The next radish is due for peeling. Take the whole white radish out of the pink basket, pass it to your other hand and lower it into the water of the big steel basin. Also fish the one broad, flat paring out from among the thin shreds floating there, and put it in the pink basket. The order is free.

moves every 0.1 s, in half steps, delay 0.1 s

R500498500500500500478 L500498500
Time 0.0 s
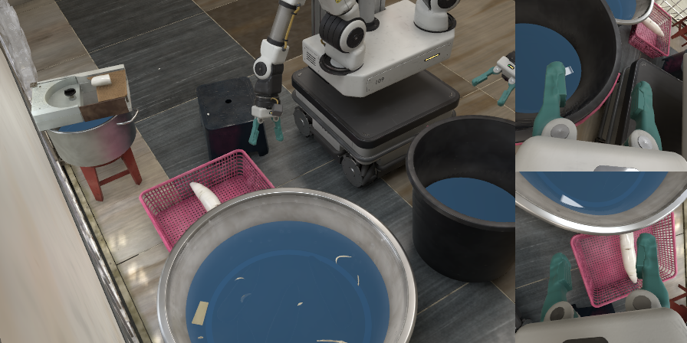C546 R484748518492588453419467452072e523637568 L631731536427554457439478576072e676668628

R482510493506502505500 L493496498498502497500
R454528480516504511500 L481490495495506494500
R433542466519506518500 L470486490491508489500
R423544453520506525500 L463482488490510487500
R422540442513506530500 L463482488489512486500
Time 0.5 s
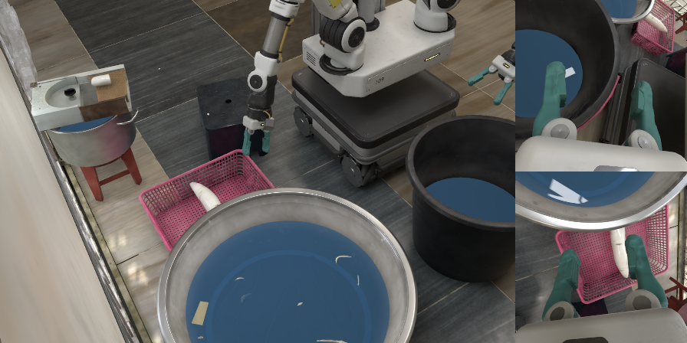C546 R474755513483591463420465451050e517640561 L627729535429556458441485580072e675666627

R426536431506504531500 L463482488489512486500
R433532423499504531500 L460482488489512486500
R442526411492502532500 L460480488489512486500
R454520401483498531500 L460480488489512486500
R466518397476494528500 L463482488489512489500
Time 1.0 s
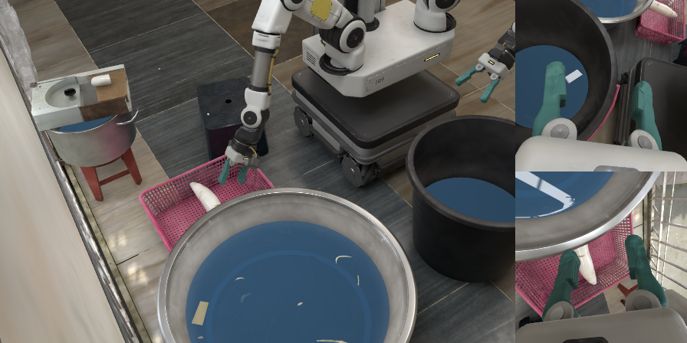C546 R458764494459585466430447452050e501654551 L617724531432561460449499586072e671661622

R481518393471492525500 L463482488489512489500
R493518389467490520500 L462480487489512486500
R508518393467486516500 L463480488489510486500
R522518397466482511500 L463482488489510486500
R531514406468482507500 L466484488489510489500
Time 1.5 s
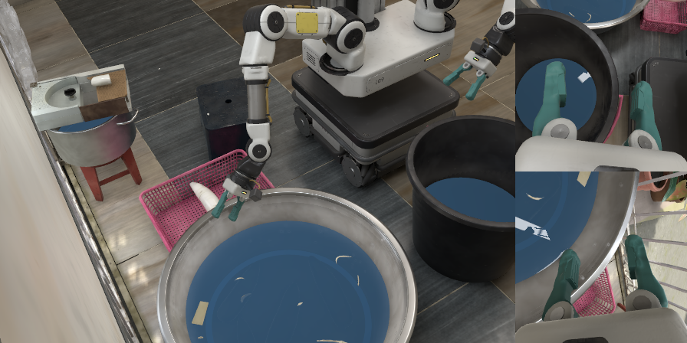C546 R455770468450566444445426462050e488673547 L608720528435566461459513590072e666655617

R532512417471482505500 L470484490491510489500
R526508445478488502500 L481488495495508494500
R513502475488494501500
L498498501497500500500
hold
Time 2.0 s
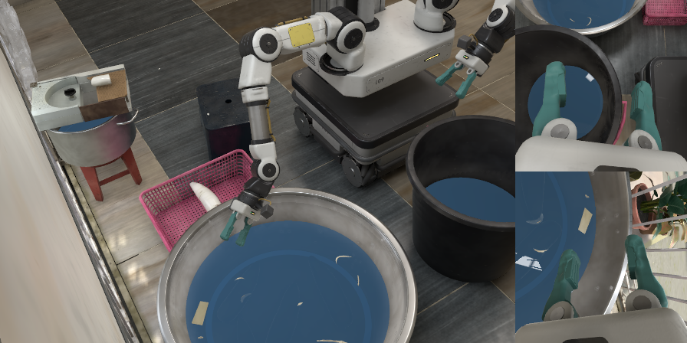C546 R460773453455554429451418470050e484688544 L602717526437568462466520592072e662652614

hold
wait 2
R500496500 L501498502
Le506506501
L501496502
R501496502
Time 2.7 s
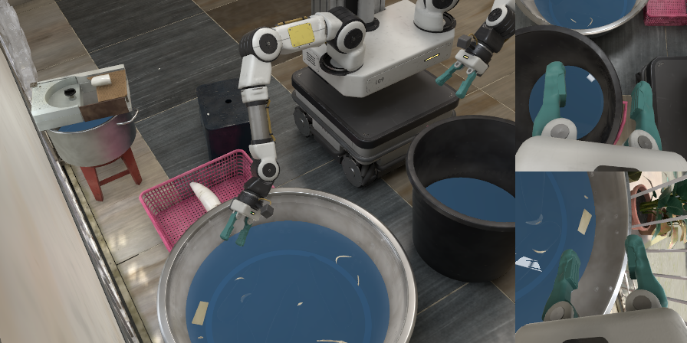C546 R460773453455553429451418470050e484688544 L602717526438568461465521591072e662653614

hold
hold
R500498500 L501500502
R500508500e497514502 L501510502e500510497
R500524500e497530502 L501526502e500526497
R500540500e498544501 L498540501e500540497
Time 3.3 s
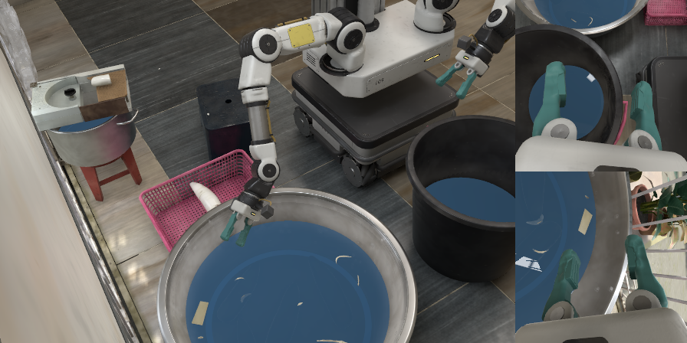C546 R461774453455553429451418470050e484689544 L603719526438568461465521591072e663653614

R500550500e499552498 L498552501e502548496
R501548502e500550500 L501550502e500548497
R501546502e500548500 L501546502e499546498
R500542500e500546500 L501542502e500544500
R500540500e500542500 L498540501e499542498
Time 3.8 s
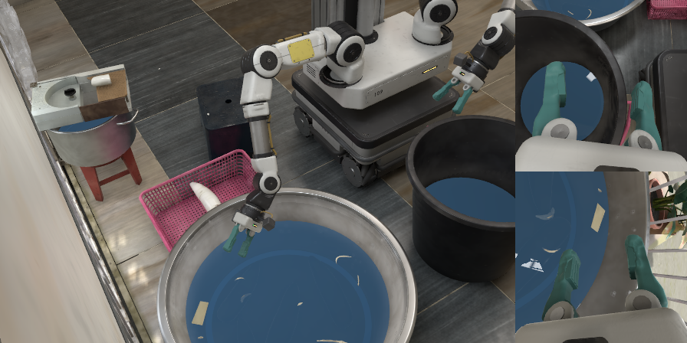C546 R461787453455553429451418470050e483701544 L603731526438568461465521591072e663665613

R500530500e501536502 L501534502e498540501
R501518502e500524503 L501520502e496530505
Re501508502 L501506502
hold
R500498500
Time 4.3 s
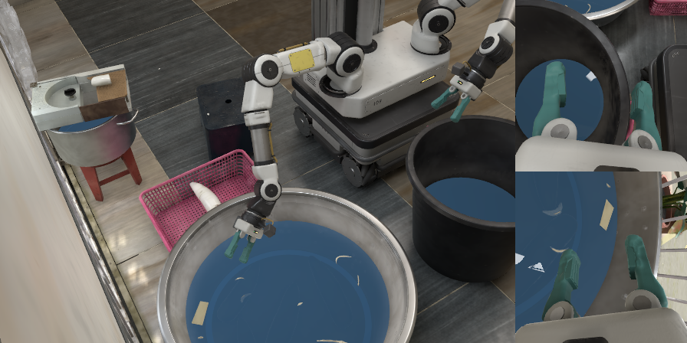C546 R461792453455553429451418470050e484708545 L603737526438568461465521591072e663673614

hold
hold
R492480532500498497522
R483462563502498493500
R475450585503500490500
R474452591504500489500
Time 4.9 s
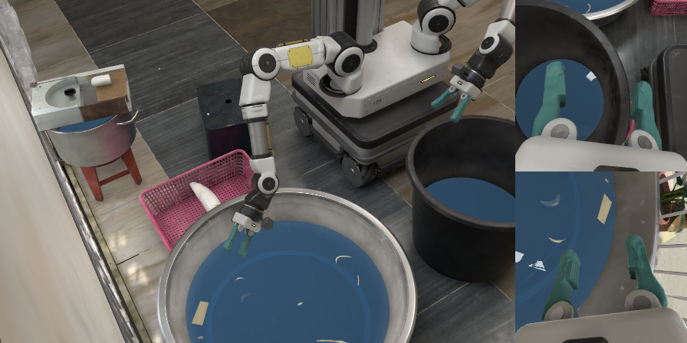C546 R459789459456555429449419469056e482703550 L602737526438568461465521591072e663673614

R472456598504498489500
R472460598504498489500
R470468602506498488500
R471474600506498488500
R472482598506500488500
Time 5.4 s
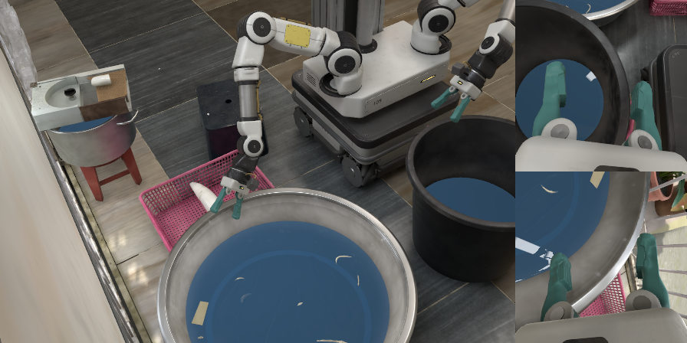C546 R452779483462561430442426466072e481689571 L602737526438568461465521591072e663673614

R476488590504500489500e520466553
R476496587504498489500e529458521
R476508587506498488500e526464505
R474518588506500488500e518476504
R475530592506500488500e506492505
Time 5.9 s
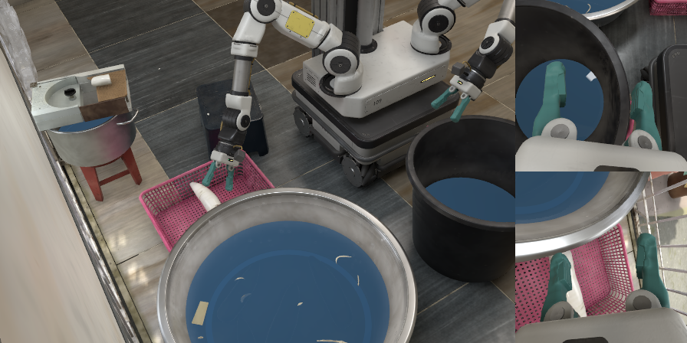C546 R446777506469567433436433462072e486681583 L602737526438568461465521591072e663673614

R477544594506498488500e497506502
R477558588506498488500e485518491
R478566583504500489500e478528479
R480570579505500491500e474536470
R480572576505500491500e473546465
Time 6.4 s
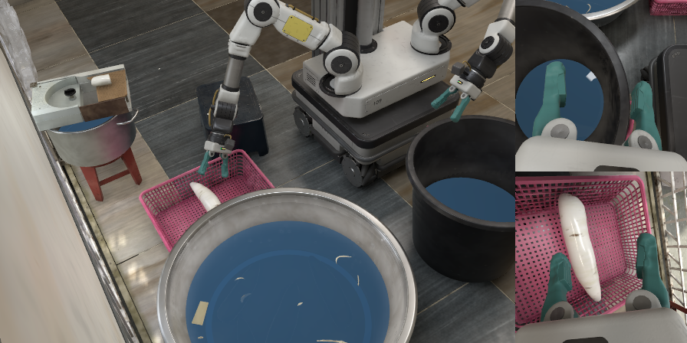C546 R440789528477573435430441459072e484683582 L602737526438568461465521591072e662673614

R483566569505500494500e473550468
R484556558504500495500e478546474
R490532533e486530485
hold
hold
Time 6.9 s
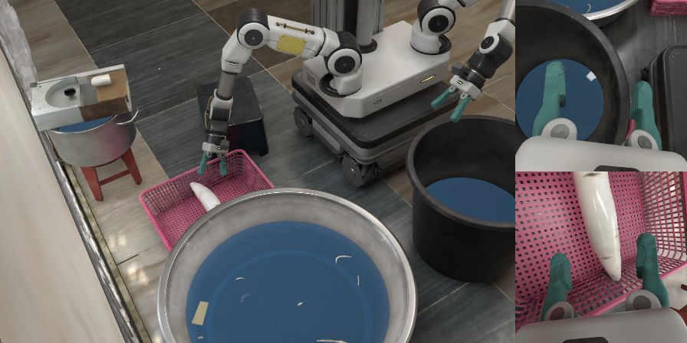C546 R436805543482576437427447457072e478694575 L602737526438568461465521591072e662673614

hold
R497520482e493522475
R490542465e488542461
R486558450
R485560448501502502500
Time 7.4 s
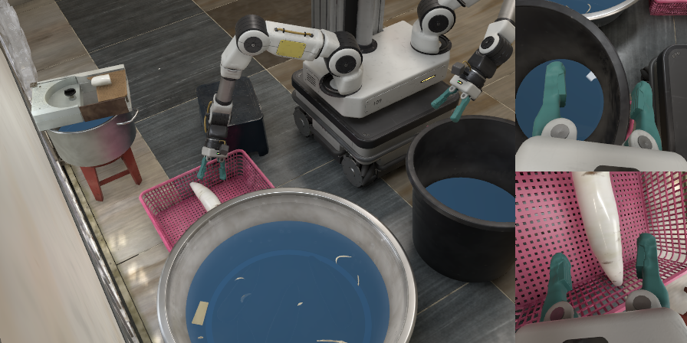C546 R434810539481576438427447457072e476701570 L602737526438568461465521591072e662673614

R486558450
R490548457
R491534469
R493524478
R496512488
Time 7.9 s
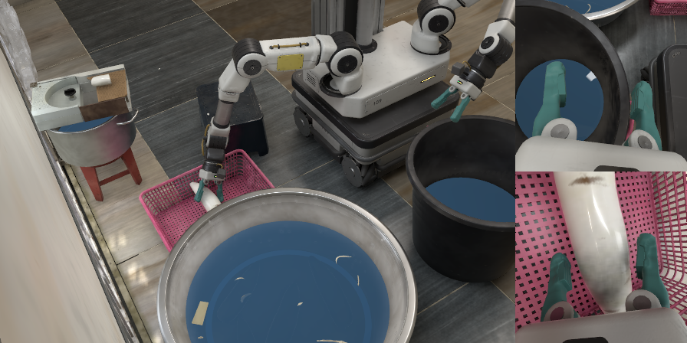C546 R431823529481576438427447457072e474713565 L602737526438568461465521591072e663673614

R499504496
hold
R500498500500500500460
R500498500500500500460
R500498500500500500460
hold
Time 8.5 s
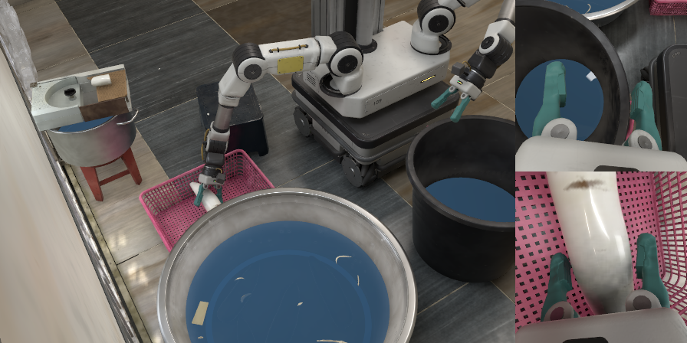C546 R431824528481576438427447457072e474714565 L602737526438568461465521591072e663673614

R500498500500500500460
R501500502500500500460
R501500502500500500490
R501500502500500500490
R501500502500500500490
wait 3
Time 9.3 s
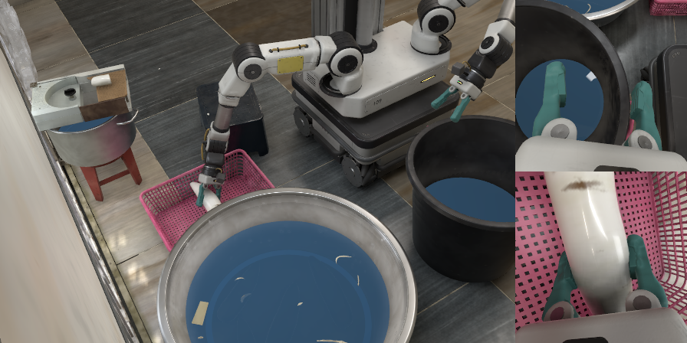C546 R431824528480576438427447458052e474713565 L602737526438568461465521591072e663673614

hold
R500500500495500509500
R499498498487500520500
R497496500484500528500
R498492497482500529500
R498488497482500529500
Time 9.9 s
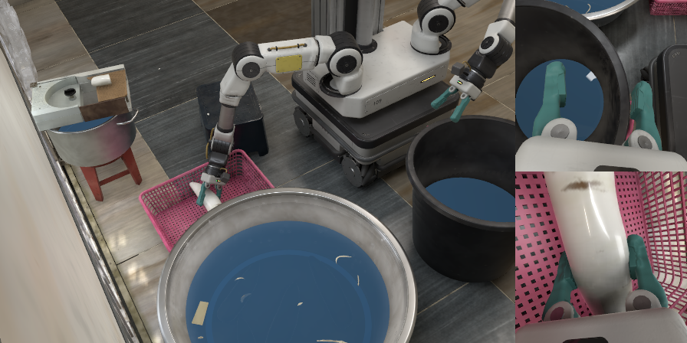C546 R431824528470567432435434463052e473715568 L602737526438568461465521591072e663673614

R496484498481500527500e498518501
R497482500481500527500
R497480500485500527500
R498472501496500521500
R498462504505500514500
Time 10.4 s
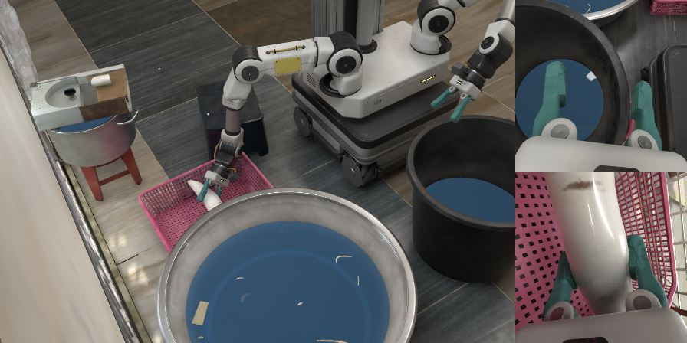C546 R430820527457549424453416473052e473719570 L602737526438568461465521591072e662673614

R495450509511500507500
R493450513509500505500
R495464509
R498484504
R498494501500500500500
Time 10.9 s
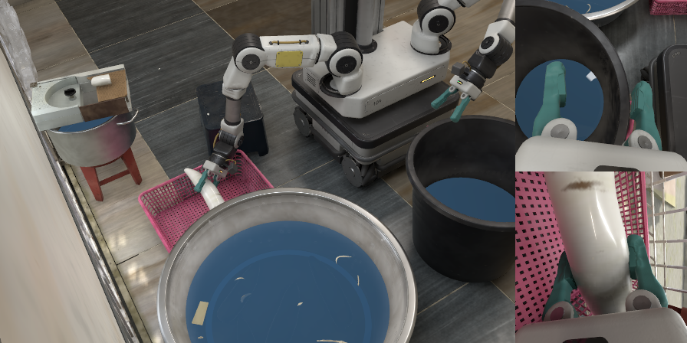C546 R429811529454551428458416467052e474709570 L602737526438568461465521591072e662673614

hold
hold
R495476509 L491498492500504503500
R487452523 L483498481496508505500
R482428532e515442503 L474496470492510506500
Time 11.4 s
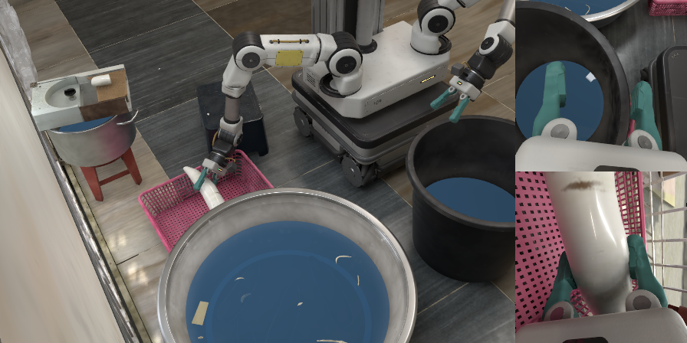C546 R428808531454552428458416466052e474707570 L601737525436567462467521592072e663673613

R480414533e522434496 L470496465491512507500
R484402525501498504500 L466496463489514509500
R489396511505498509500 L464496460489514511500
R495402486505500514500 L463496458489514511500
R500414457505500519500 L461496457489516509500
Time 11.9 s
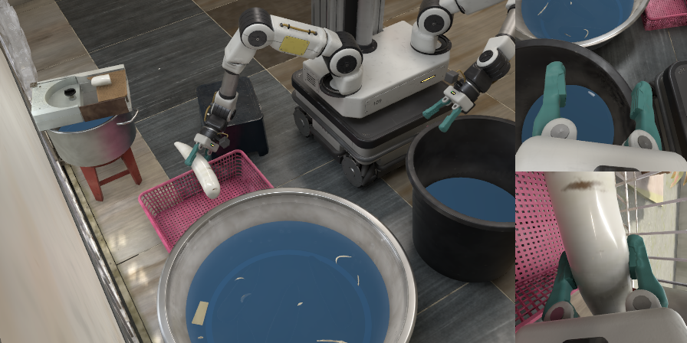C546 R424786536452551429462415464052e481690570 L593736516427559464476526593072e665681602

R503436429507498522500 L461494457489516509500
R506458410508498524500 L463494458487514510500
R506474400508498524500e519494455 L463496458487514510500
R506482397508498524500e515504453 L461496457487516510500
R506486397508498524500 L461494457489516511500
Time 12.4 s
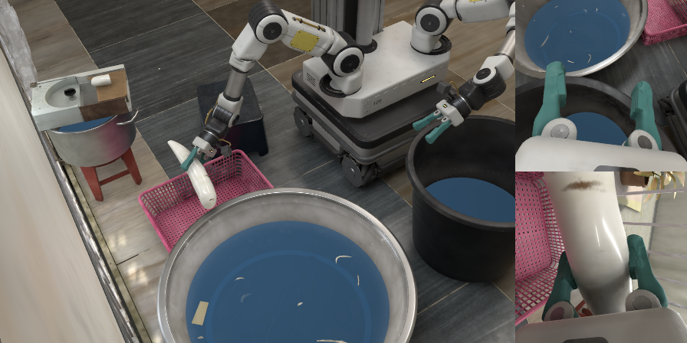C546 R425774516443546432480412457052e489681562 L583736505419550470486534593072e664691588

R507486398508498524500 L463494458489514511500
R507488398508498524500 L463494458487514510500
R508488395507498525500 L463494458489514509500
R508494395508498527500 L464496460489514509500
R507496398511498527500 L467496464490512510500e464546460
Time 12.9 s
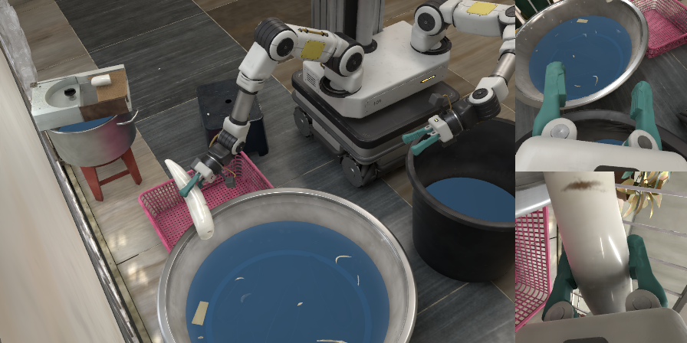C546 R426772490435538435499413450052e494684547 L573735494411540478496541591072e657703575

R506500400511498527500 L472496471492510509500e467540467
R508502395509498528500 L479496476492508506500
R507508398509498531500 L487496487
R507512398510498533500 L495498496498502501500
R507516401513498533500 L500496500
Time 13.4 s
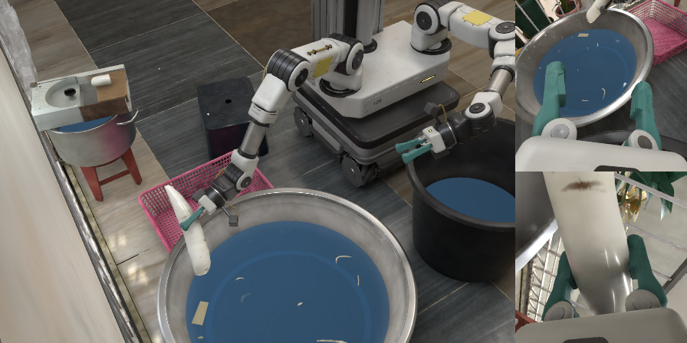C546 R427774464427527437521421442052e501697530 L567735488408535482500547589072e650710568

R507516404513498533500
R507516408512496531500
R509514420508496527500
R506508450505498516500
R505500481
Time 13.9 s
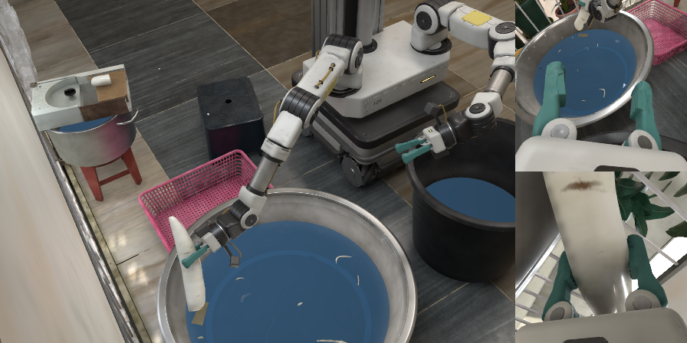C546 R429780441423515438540436435052e508720520 L568735487408534482500546589072e649710568

hold
hold
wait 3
R498494501 L498496501
hold
R500494503
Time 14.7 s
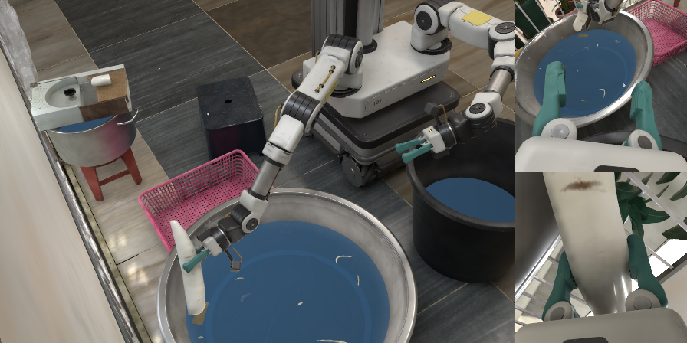C546 R429780440423514438541437435052e508724520 L568735487408534482500546589072e649711568

hold
hold
hold
R497514492498500501500
R495534486
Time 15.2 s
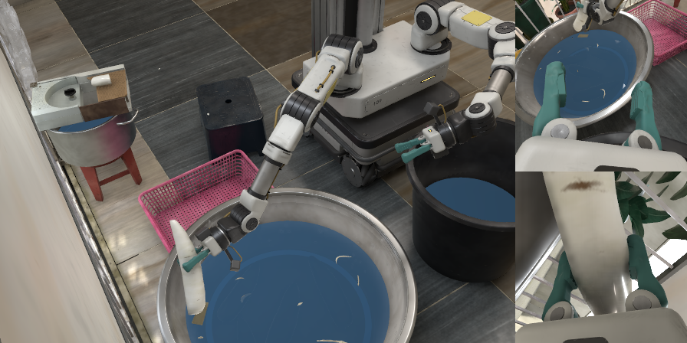C546 R429780440423514438541437435052e508723520 L567734487408534482500546589072e649710567

R497544490498498501500
R501536494
R500528500
R502522503
R505514509500500500500
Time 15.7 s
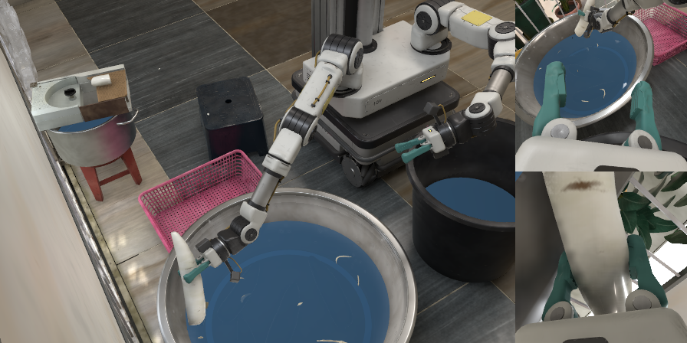C546 R428790438423513437542437435052e506739524 L567734487408534482500546589072e649710567

R506508521503502498500
R508500534506502495500
R511494540508502494500
R513492546508504494500
R512490549509504493500
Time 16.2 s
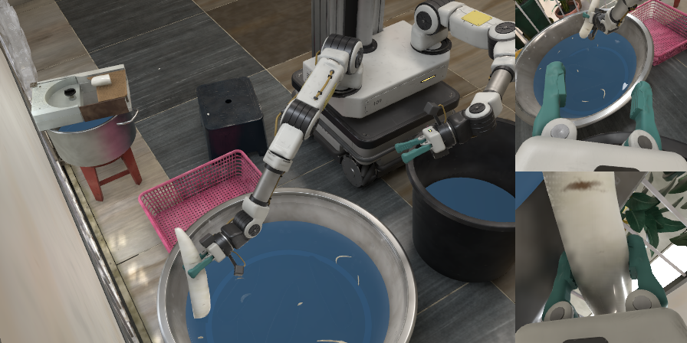C546 R430792446423519439539439431052e508728521 L567734487408534482500546589072e649710567

R514490550511504491500
R512490551511504491500
R514492550509504493500
R511490544506504495500
R509474531505502496500
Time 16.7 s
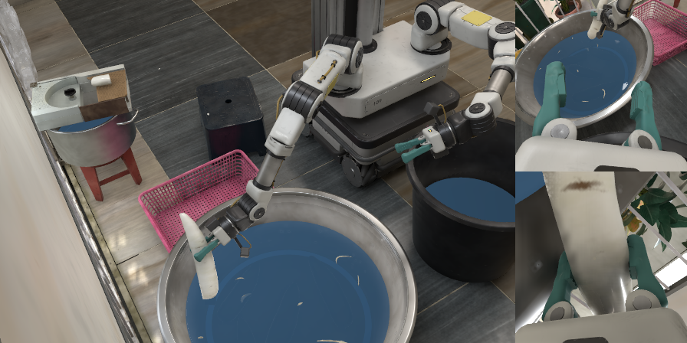C546 R433791457423529443534442425052e509715520 L567734487408534482500546589072e649710567

R503454518
R501430507
R500424503
R500446500
R500476500
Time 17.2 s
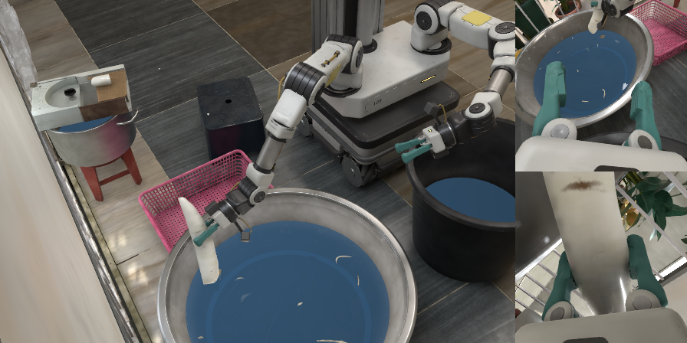C546 R434778461423531444533443424052e511702522 L567734487408534482500546589072e649710567

hold
R500494500498500501500
hold
hold
hold
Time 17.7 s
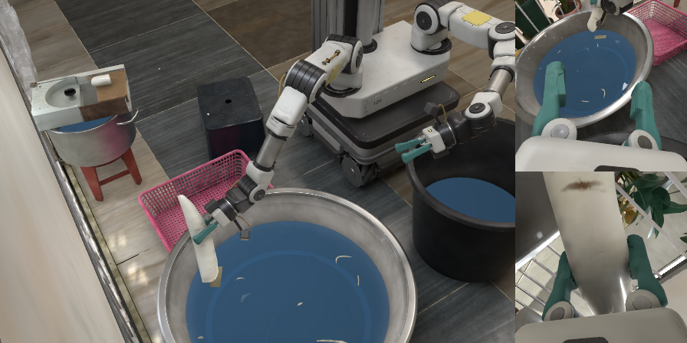C546 R434777460423530444533443424052e512700522 L567734487408534482500546589072e649710567

hold
hold
R502494499
hold
hold
